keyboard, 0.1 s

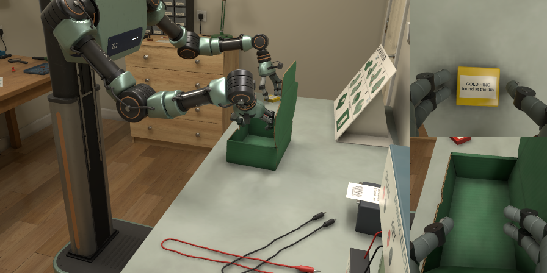R 155 484 1184, 27 70 66, 95 -10 -29, 60, tips 0 -39 145, 12 38 147, -12 38 147. L 298 574 1746, 24 94 -23, -69 0 -73, 67, tips 0 43 146, 12 -42 147, -12 -42 146. Base. Camera 601, 0 41 91, 100 0 0

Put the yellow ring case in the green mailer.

L> f1 x4
